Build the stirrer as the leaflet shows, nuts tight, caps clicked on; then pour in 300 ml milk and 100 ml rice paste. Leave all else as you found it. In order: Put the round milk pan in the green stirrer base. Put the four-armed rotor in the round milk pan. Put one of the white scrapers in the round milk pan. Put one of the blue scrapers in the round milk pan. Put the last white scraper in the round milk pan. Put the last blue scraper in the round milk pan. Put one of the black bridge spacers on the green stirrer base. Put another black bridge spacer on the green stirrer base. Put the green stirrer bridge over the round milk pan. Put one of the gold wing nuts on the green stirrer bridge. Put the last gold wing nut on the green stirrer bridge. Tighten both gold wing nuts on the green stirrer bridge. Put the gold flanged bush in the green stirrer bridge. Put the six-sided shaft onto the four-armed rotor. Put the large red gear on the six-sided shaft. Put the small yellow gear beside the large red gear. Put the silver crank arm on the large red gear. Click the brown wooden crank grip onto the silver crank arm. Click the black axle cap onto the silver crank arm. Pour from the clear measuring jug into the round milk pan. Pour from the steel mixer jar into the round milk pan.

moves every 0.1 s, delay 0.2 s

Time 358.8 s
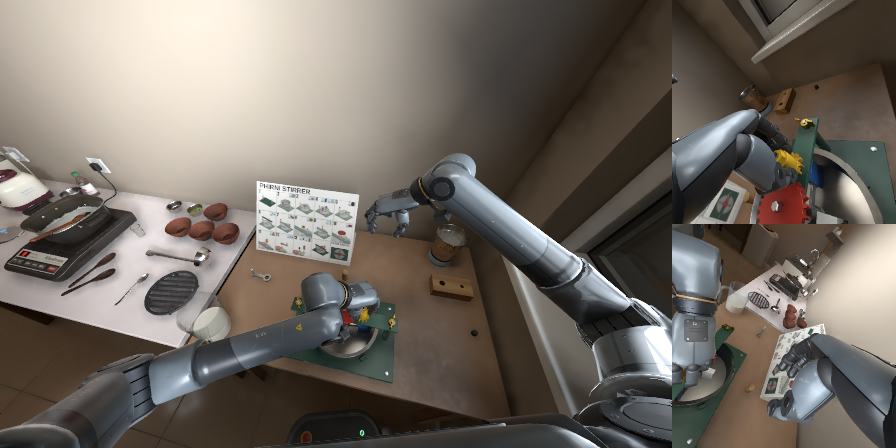C545 R533613355500600500406500535044t517517624i526577625m506577624r487540567e607588280 L518658317505600501412505452019t517473623i525436625m506438624r486457556e414613266 E496546

Lt500509500m500492500r500501505
Lt499508500m500497500r500501505
Lt500503500r500501505
Lt500498500r500501504
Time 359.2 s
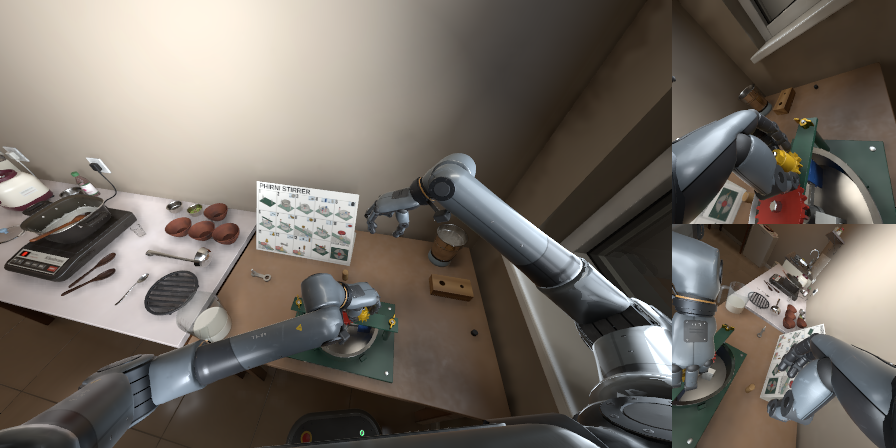C545 R533613355500600501406500535044t517517624i526577625m506577624r487540567e607588280 L518658317505600501412505452036t517481623i526429625m506428624r487458562e414613266 E496546

Lt500495500r500501503
hold
hold
L500498500
